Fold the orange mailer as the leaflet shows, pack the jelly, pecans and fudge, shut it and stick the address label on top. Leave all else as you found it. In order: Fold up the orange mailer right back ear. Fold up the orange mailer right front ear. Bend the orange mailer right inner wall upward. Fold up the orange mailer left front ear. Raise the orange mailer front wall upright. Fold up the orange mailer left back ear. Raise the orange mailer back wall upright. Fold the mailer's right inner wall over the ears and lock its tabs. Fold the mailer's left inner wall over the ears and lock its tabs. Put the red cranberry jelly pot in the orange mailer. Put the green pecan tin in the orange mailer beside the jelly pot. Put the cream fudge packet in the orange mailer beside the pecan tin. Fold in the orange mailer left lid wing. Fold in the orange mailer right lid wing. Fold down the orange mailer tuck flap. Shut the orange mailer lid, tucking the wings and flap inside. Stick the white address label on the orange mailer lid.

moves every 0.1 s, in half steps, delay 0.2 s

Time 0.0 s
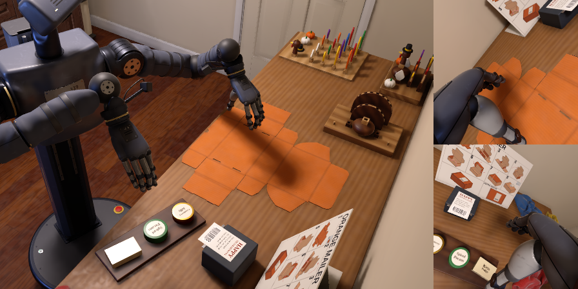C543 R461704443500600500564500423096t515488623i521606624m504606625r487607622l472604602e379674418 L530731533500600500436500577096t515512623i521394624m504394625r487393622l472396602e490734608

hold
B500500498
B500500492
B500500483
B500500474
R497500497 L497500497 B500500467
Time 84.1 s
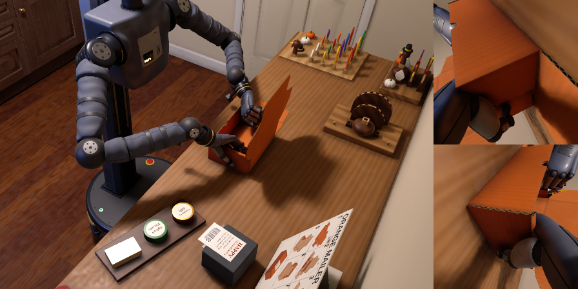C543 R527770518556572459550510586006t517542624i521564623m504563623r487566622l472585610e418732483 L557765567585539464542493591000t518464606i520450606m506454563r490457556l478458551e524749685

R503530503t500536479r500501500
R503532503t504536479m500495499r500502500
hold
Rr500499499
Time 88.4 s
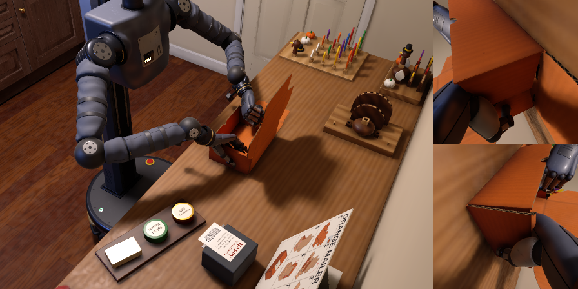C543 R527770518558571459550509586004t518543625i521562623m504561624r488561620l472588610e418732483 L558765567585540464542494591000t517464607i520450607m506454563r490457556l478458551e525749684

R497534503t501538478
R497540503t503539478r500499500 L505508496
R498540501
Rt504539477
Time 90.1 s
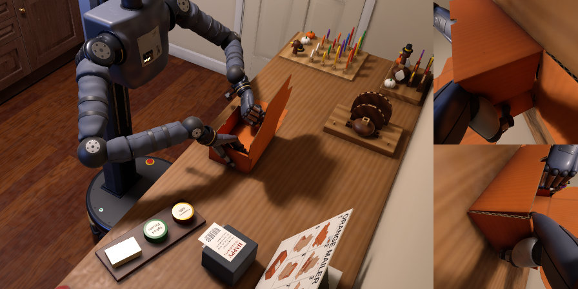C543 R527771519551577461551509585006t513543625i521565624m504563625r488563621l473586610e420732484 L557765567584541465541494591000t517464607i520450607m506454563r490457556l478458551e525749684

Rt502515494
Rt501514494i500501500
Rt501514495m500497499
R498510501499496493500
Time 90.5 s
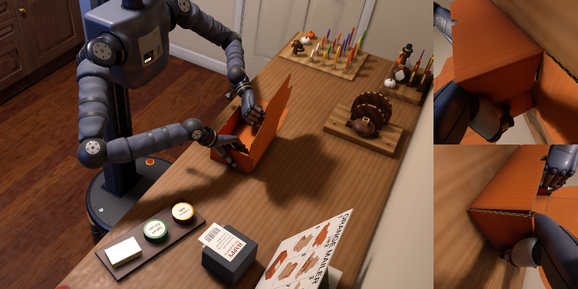C543 R528771519554575461551507586006t514543625i521566624m504563624r488563621l473586610e420733484 L558765568584541465541494591000t517464607i520450607m506454563r490457556l478458551e525749684

R494512502495494488500t500513495
R491516502493490482500
R490518501t499514495
R492522499497494490500t502516494m500499500
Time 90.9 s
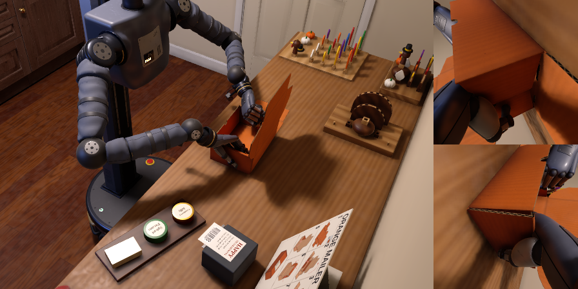C543 R528771519557572461550507586008t514542625i521566624m504562624r488563621l473586610e419733484 L558765568584541465541494591000t517464607i520450607m506454563r490457556l478458551e525749684

hold
Lt501481489i504518483
Ri500501500 L503506497t501485492i503514488
R498520504 L500510500499498496500t500495497i501505496
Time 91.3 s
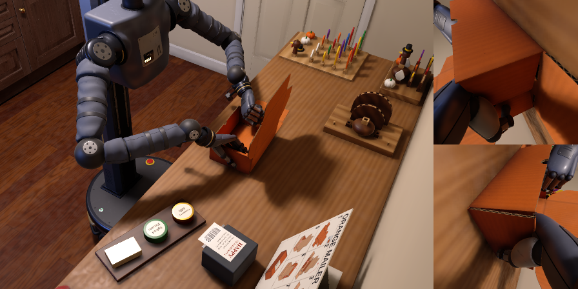C543 R528771519559571461549507587008t516540625i521566624m504562624r488563621l473587610e418733484 L557765568584541465541494591000t517464607i520450607m506454563r490457556l478458551e525749684

R502520509 L498514504499496493500t500501500i500499500
L498514504t500502500i500498500
L501512502502498499500t500504500i500496500
R500520506 L504510502t500505501i499496500
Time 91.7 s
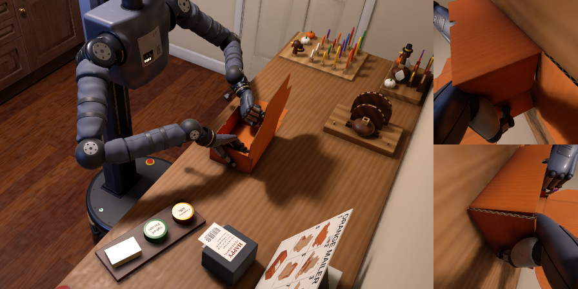C543 R528771519559571461549507587009t516541625i521567624m504562624r488563621l473587610e418733484 L556765568585539466540493592000t517465607i520449607m506454563r490457556l478458551e523750685

L504506499499500498500t500511501i498486501m500502504r500500503l501502503
R498520504 L504504499500500500500t500511501m500504507r500501503l500501503
L506500500501500502500t500510501m500501508r500502507l501502505
L506488500503498503500t500505498m500500508r500501503l500501503
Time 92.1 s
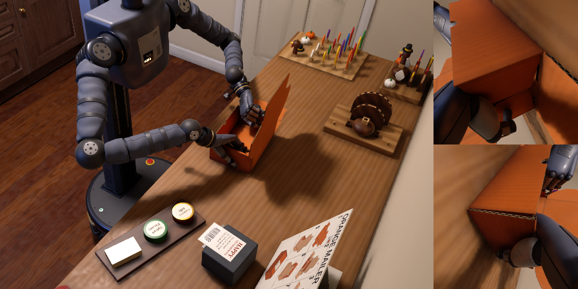C543 R528771520559571462549506587009t516540625i521567624m504562624r488563621l473587610e418733484 L556765568585541466540493592011t517474608i518440607m506456564r490458557l478459552e524750684

L507472499504498507500t500500498m500500508r500500502
Rm500499499 L506454498506498513500t500496499m500499508r500500502l500500502
Rr500500501 L504444502508498519500t500493499m500499503
L509460524510502528500m500499499r500500502
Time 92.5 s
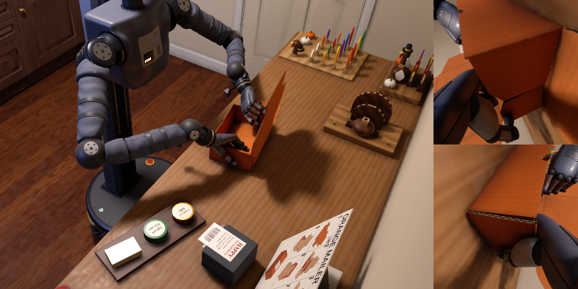C543 R528771521560571462548506588008t515542625i521567624m504563625r487564621l473587610e418733484 L557761569583546468539493592019t517480606i518434608m506457574r490459561l478461556e526747684

Rr500499500 L516480550511504532500t501496500m500500498r500500502l501500502
Rr500498499 L518486571511504535500r500500502
L521486581512504537500
L523490583514504538500r500501501
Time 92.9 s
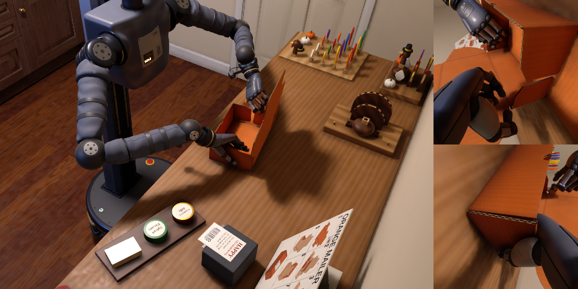C543 R528771521560570463547506588007t516543624i521567624m504564625r487565622l473587610e418733484 L558754576571564471542494591013t517473606i518434608m506456575r490459564l479461559e533736687

L524494582514504538500
L527504582512502537500
L529516578512502537500
L528538565511504538500
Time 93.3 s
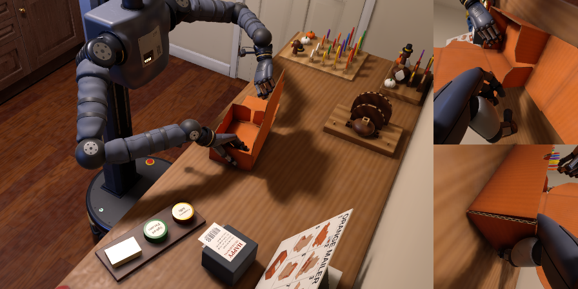C543 R528771521560570463547506588007t516544624i521567624m504565625r487565622l473587610e418733484 L562752595549584477545498589012t518473606i518434608m506456575r490460566l479461559e531723700

L526558546511504538500
L519576526514504538500
L511582509514504535500
L508570501514504535500
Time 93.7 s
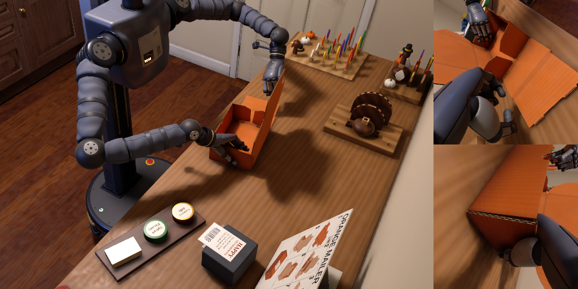C543 R528771521560570463547506588007t515544624i521567624m504565625r487565622l473588610e418733484 L567762609523596483547504588012t518473606i518434608m506456575r490460566l479461559e529721704

L506550498513504534500
L503528497507502520500
hold
hold
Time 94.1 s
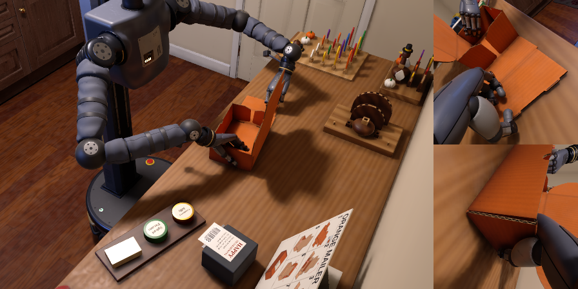C543 R528771521560570463547506588007t515544624i521567624m504565625r487565622l473588610e418733484 L567776610497600491549509587012t518473606i518434608m506456575r490460566l479461559e533728694

hold
Rr500498500
hold
L500498497
hold
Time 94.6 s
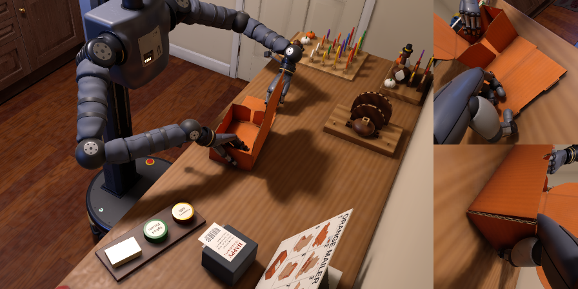C543 R528771521560570463547506588007t515544624i521567624m504565625r487565622l473588610e418733484 L567776610497600492549509587012t518473606i518434608m506456575r490460566l479461559e533729693

hold
hold
L479502512501492502500
L458504528501484502500
L450504534501480502500
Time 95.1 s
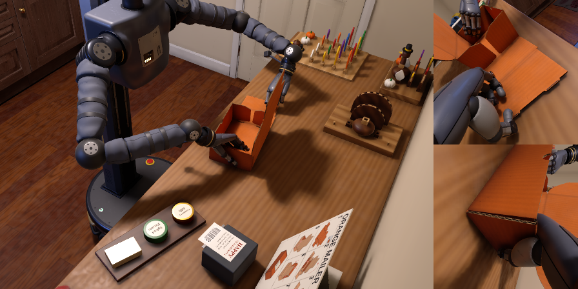C543 R528771521560570463547506588007t515544624i521567624m504565625r487565622l473588609e418733484 L567776610497600492549509587012t518473606i518434608m506456575r490460566l479461559e533729693

L455506530501480502500
L474512516
L491518502
Rr500497499 L498514491
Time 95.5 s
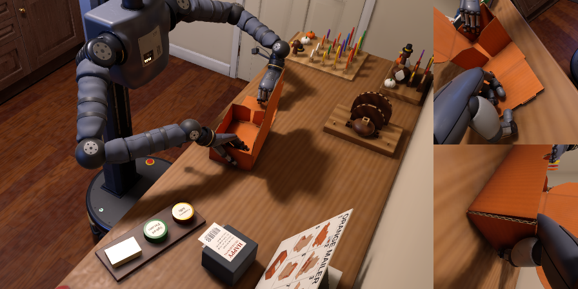C543 R528771521560570463547506588007t515544624i521567624m504565625r487565622l473588609e418733484 L557777617497600492536508593012t518473606i518434608m506456575r490460566l479461559e526725706

L497508487
L496504483i499499501
L495502481
L495494481t499499500
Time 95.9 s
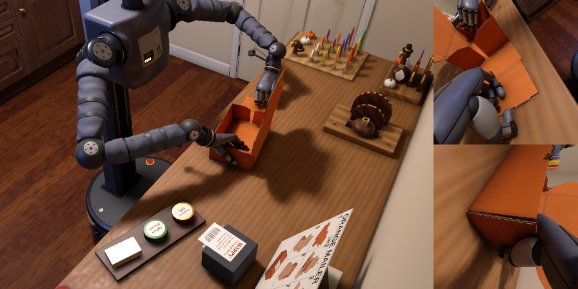C543 R528771521560570462547506588007t515544624i521567624m504565625r487565622l473588609e418733484 L556779616497600492535508593012t518473606i518435607m506456575r490460566l479461559e526725706

Rr500498499 L494484484t499498499i500499500
L494472484e506490498
L495462481t499495496e507488496
L492456475498500501500t499494496e510486494
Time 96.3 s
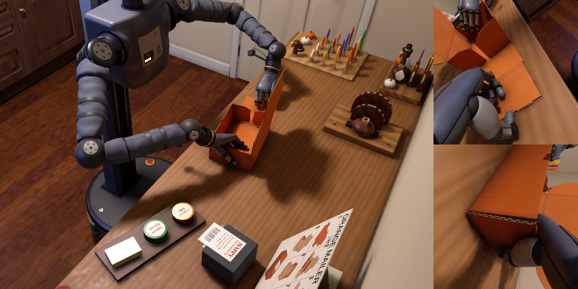C543 R528771521560570462547506588008t515543624i521567624m504564625r487565622l473588609e418733484 L556777615497600493535508593017t518477609i517433608m506456575r490460566l479461559e526725705

L489454468t499493495e512492490
L484454459497500503500t499492496
L482458450495500504500t499492496
L481474443494502505500t499492497
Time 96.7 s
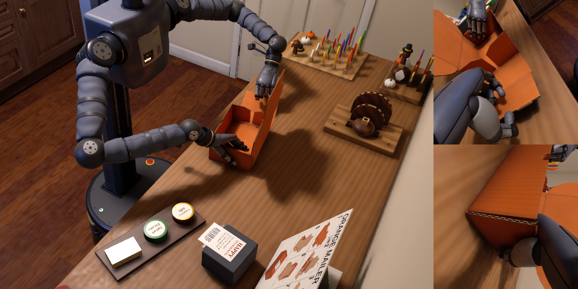C543 R528771520560570462548506588008t515543624i521567624m504564624r487565621l473588609e418733484 L555768612497600492534508594017t517477607i517433608m506456575r490460566l479461559e528722705

Rr500499500 L481492443494502502500
L484514453t500496501
L489530465
L496528480t500503505
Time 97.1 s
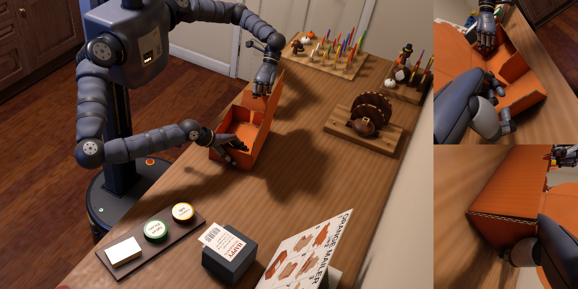C543 R528771520560570462548506588008t515543624i521567624m504564625r487565621l473588609e418733484 L550760601496599488535513593009t517469602i517433608m506456575r490460566l479461559e531724699

Rr501498499 L499518493500500503500t500506506
Lt500505504
Lt501504502
Rr500499500 L503502497t501503501i500501500
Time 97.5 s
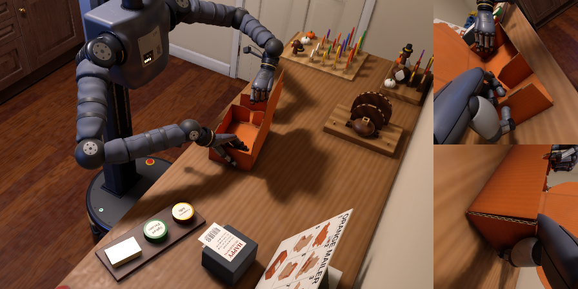C543 R528771520560570462548506588008t515543624i521567624m504564625r487565622l473588609e418733484 L549764597495599488535513593009t517469605i517433608m506456573r490460566l479461559e532726696

hold
hold
hold
L509502516i500503500
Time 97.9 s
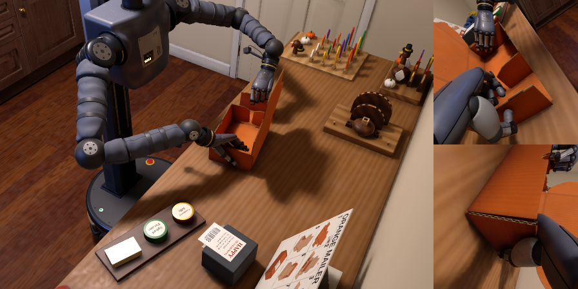C543 R528771520560570462547506588008t515543624i521567624m504564625r488566622l473589609e418733484 L549764597495599488535513593014t518474607i517433608m506457574r490460566l479461559e532727696

L514504532t500499499i501505500
L512504527i501505500
Li501505500
Li500505500
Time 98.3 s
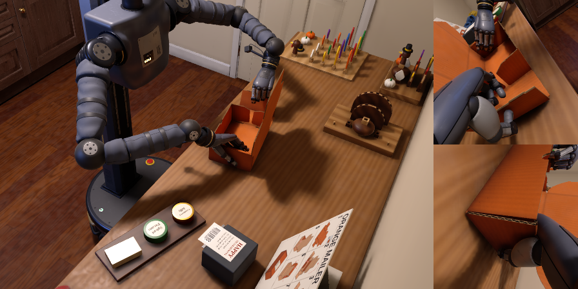C543 R528771521560570462547506588008t515543624i521567624m504564625r488566622l473589609e418733484 L550764601495599487534514593013t518474607i518436608m506457574r490460566l479461559e531726699

Li500505500
Li500505500
Li501505500
Li501505500
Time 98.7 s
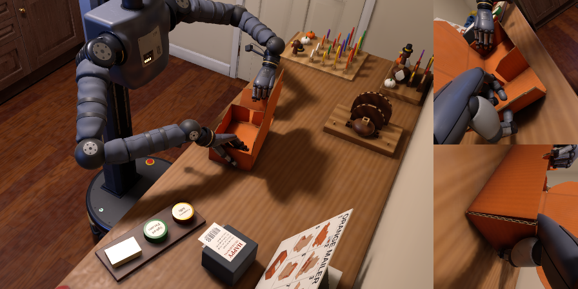C543 R528771521561570463547506588008t515543624i521567624m504565625r488566622l473589609e418733484 L551765602495599487535514593009t518473607i518442608m506457574r490460566l479461559e530725700

Lt500497499i501502498
Lt500490497i501506495m500500498r500499498l500500499
L500500497t501483493i502512491m500500497r500500497l500500497
L500492494t502480490i503515489m500500497r500500497
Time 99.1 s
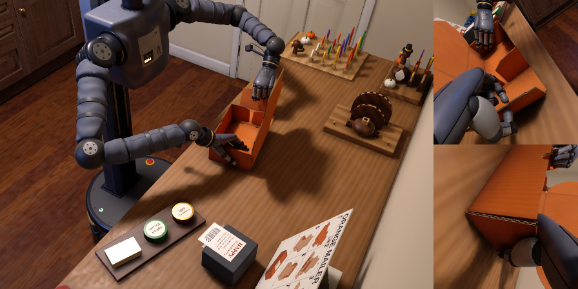C543 R528771521561570463547506588008t515543624i521567624m504565625r488566622l473589609e418733484 L551765602495599487535514593006t518473606i519447608m506457574r490460566l479461559e530725700

L499482490t502484491i502511492m500500497r500500497l501500497
L498476488t502481489i503516490m500500497r500500497l501499498
L497470484t502481488m500500497l501499498
L495462475i503516488m500500497r500500497l500500498
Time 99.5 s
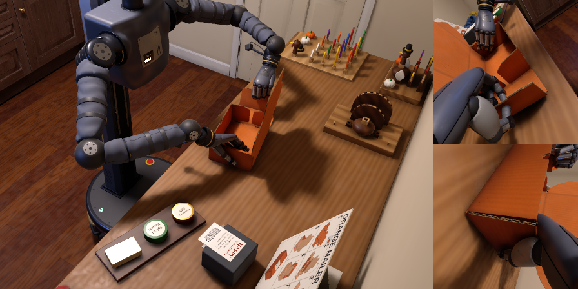C543 R528771521561570463547506588008t515543624i521567624m504565625r488566622l473589609e418733484 L550763601495599488535513593000t518466606i520451605m506456571r490460562l479461556e531725699

L490456466498500501500t503480486i504516487m500500497l500500498
L487454456488500505500
L482458447478500508500m500500497r500499498l500499498
L479468437473500512500e506514479
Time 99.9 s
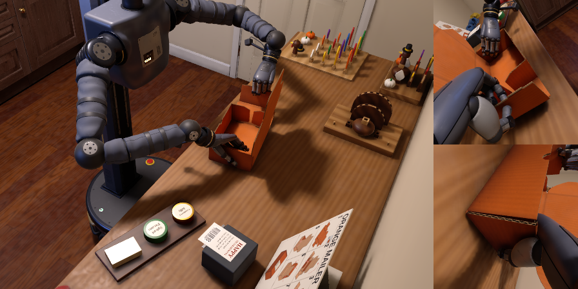C543 R528771521561570463547506588008t515543624i521567624m504564625r488565622l473589609e418733484 L549754597495599488535513593000t518466607i520452607m506454570r490460559l479460554e534724696

L479478434475500511500i504517484m500500497
L485490455482500507500t502480486i505519482r500499499l500499499
L495502481
Lt502482489m500501498r499499499
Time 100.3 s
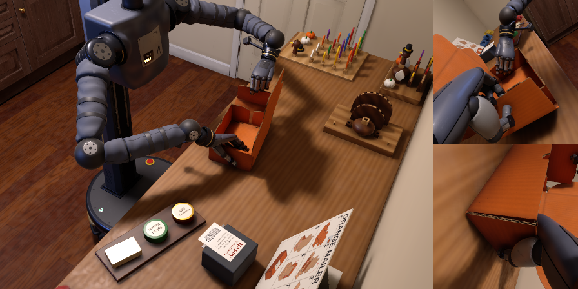C543 R528771521561570462547506588008t515543624i521567624m504564625r488565622l473589609e418733484 L544746585489595472533530589000t518465606i519449609m506454566r490459557l478459552e535726691

hold
Lt502486493i504517486
L502506496t500495498i501507496m500500501r501500500
L502504496t500501500i500500501m500499501
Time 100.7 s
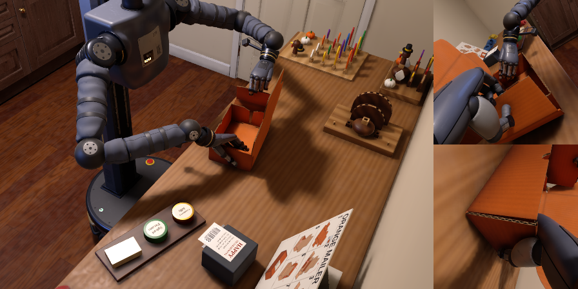C543 R528771521561570462547506588008t515543624i521567624m504564625r488565622l473589609e418733484 L544745583489594469533533589000t518465606i519448609m506454564r490458556l478458551e535727690

L502502496t500502500i500498501
L502498496t500503500i500497500
L500488494t500504500i500497499
L500480494t499511501i498485498m500502503r499500503l501502503
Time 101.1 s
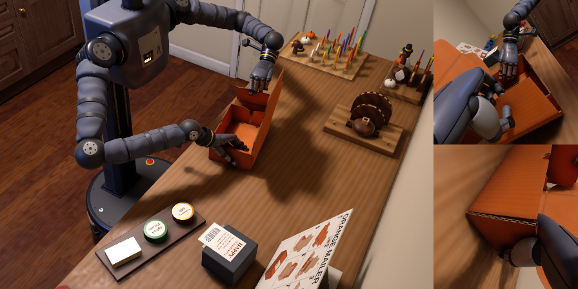C543 R528771520560570462547506588008t515543624i521567624m504565625r488565622l473589609e418733484 L543745583488594469533533588001t517466606i519446611m506454564r491458556l478458551e535727690

L499468493t497520501i497479498m500502507r499501504l500501503
L498460491t497520500i498483498m500502507r499501507l500502505
L499474493t497514499m500500505
L502494496t501501499m500500504r500501505
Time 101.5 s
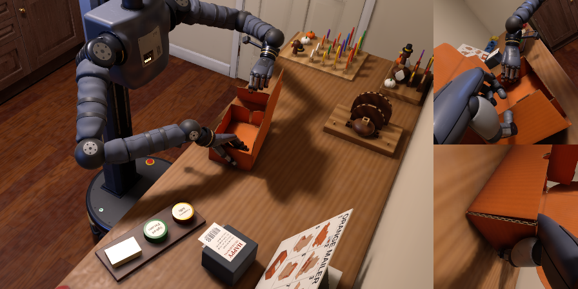C543 R528771521561570463547506588008t515543624i521567624m504565625r488566622l473589609e418733484 L543741582488594468533534588019t516478608i517433609m506456567r490458559l479460553e536726689

Lt502493498r500500502l501500502
Lr500500502
Ll501500502
Lt501500503i500497505m500501504r500501502l500501501
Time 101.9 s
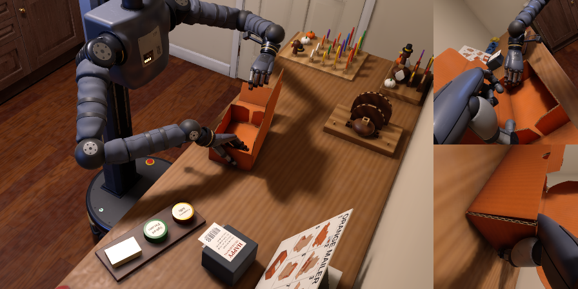C543 R528771521561570463547506588008t515543624i521567624m504565625r488566622l473589609e418733484 L543737581488594468533534588031t515486607i516424608m506456574r490460565l478461557e537725688

Lt502508512i500488514m499499520r500503512l501503506
L502500499t499518517i502477516m498478542r498488541l501500526
Lt499526513i503475510m498445545r497458553l497476546
Lt500521505i505484503m499446529r498435541l491441540
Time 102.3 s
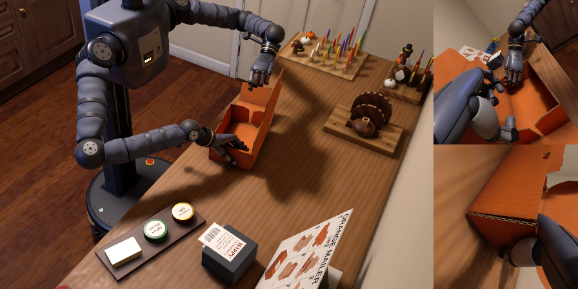C543 R528771521561570463547506588008t515543624i521567624m504565625r488566622l473589609e418733484 L543737581488594468533534588031t517484611i516420614m506457581r490461569l479462560e537725688

Lt499512500m500463509r500452517l492440518
Lt499505499i502499500m500482500r501470500l496458496
Lr500488498l501487495
L504502502502500499500t499496501i500507501m500504499r499499498l501505502
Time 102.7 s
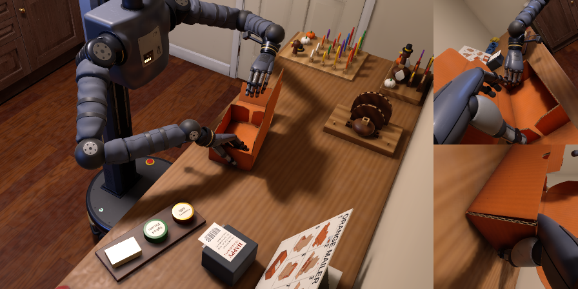C543 R528771521561570463547506588008t515543624i521567624m504565625r488566622l473589609e418733484 L543737581488594468533534588096t517510624i521395624m504403626r488405624l472412610e537725688

L514500517501498492500t499489501i500512501m500511499r500510499l500506503
L524500535500496482500t500484501i500513501m500512500l500509504
L530500551502494472500t500487500i500511500m500512500r500512500
L535498560503494466500t500496500i500505500m500505500r500505500
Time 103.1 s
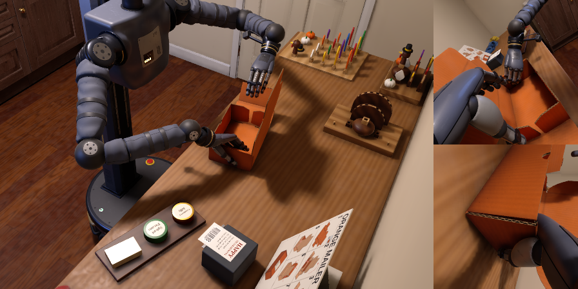C543 R528771521561570463547506588007t515544624i521567624m504565625r488566622l473589609e418733484 L544737583491594469533533588091t515508624i521402626m504402625r487400622l473406607e537724689

L537498560502494465500t500496500i500504500m500505500r500505500
L537500560502494465500t500495500i500501500m500501500r500503500
L537502560503494463500t500487500i500504500m500502500e464460559
L536502561503494463500t500498500i500501500
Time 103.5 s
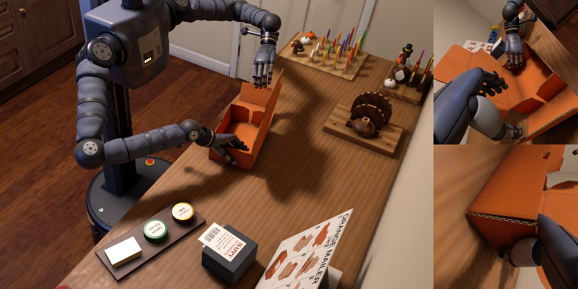C543 R528771521561570463547506588008t515543624i521567624m504565625r488566622l473589609e418733484 L552736596515594470536523590070t515496624i521412626m504411625r488410622l473411609e531719702

L531506562503494463500t500503500
L527514563502494465500
L522528560502494465500t500503500
L517544551503494466500
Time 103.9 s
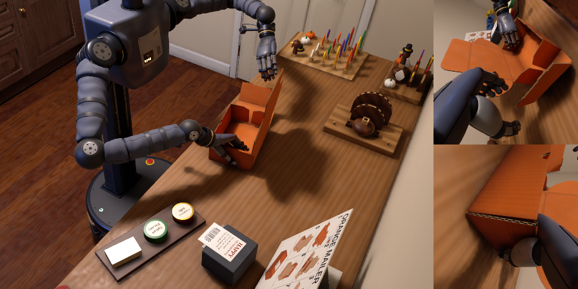C543 R528771521561570463547506588008t515543624i521567624m504565625r488566622l473589609e418733484 L561737610543586473536511593062t515490625i521414626m504413625r488413622l473411609e522710716

L509558529502494475500
L502568506501496483500
L496558485501500492500
L491538471
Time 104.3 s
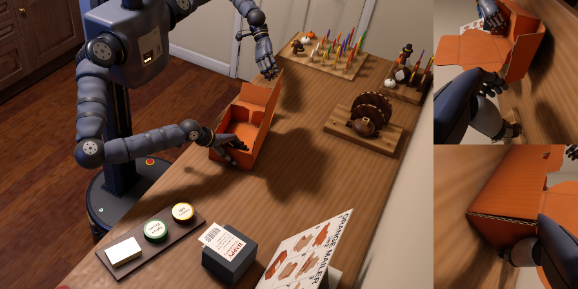C543 R528771521561570463547506588008t515544624i521567624m504565625r488566622l473589609e418733484 L565745621564574477533501594065t515493624i521413626m504413625r488413622l473411609e511700725

L483508446498500501500
L477482426496498501500
L477470426494498502500
L479472434494500502500
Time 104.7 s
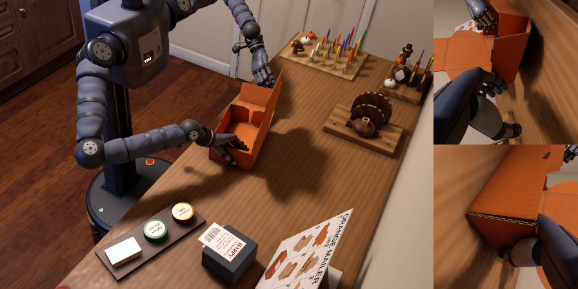C543 R528771521561570463547506588008t515543624i521567624m504565625r488566622l473589609e418733484 L562753615566571476533500594065t515493624i521413626m504413625r488413622l473411609e515707722

L481478437494500502500
L481484437494500502500
L482490442494500502500
L483496446494500502500
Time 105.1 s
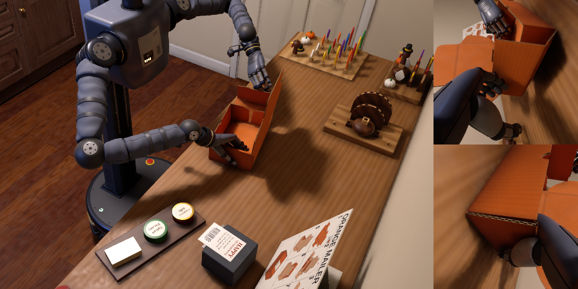C543 R528771521561570463547506588007t515544624i521567624m504565625r488566622l473589609e418733484 L557747600565571474533505594064t515493624i521413626m504414625r488413622l473411609e523718712

L483502449496500501500
L483506449496500501500
L483510449494502502500i500498500
L484516450494502502500
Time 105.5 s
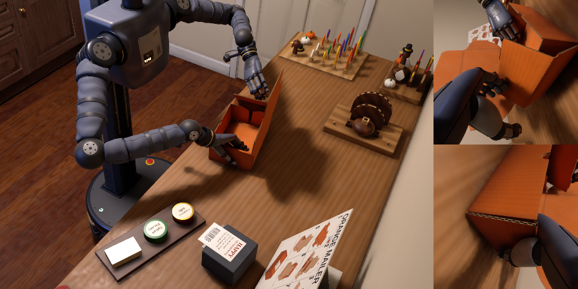C543 R528771521561570463547506588007t515544624i521567624m504565625r488566622l473589609e418733484 L553746588564571471532509594064t515493624i521415626m504414625r488413622l473411609e528728701

L486526452i501497500
L487534456
L491536468506500498500
L496538483512500495500i501499499
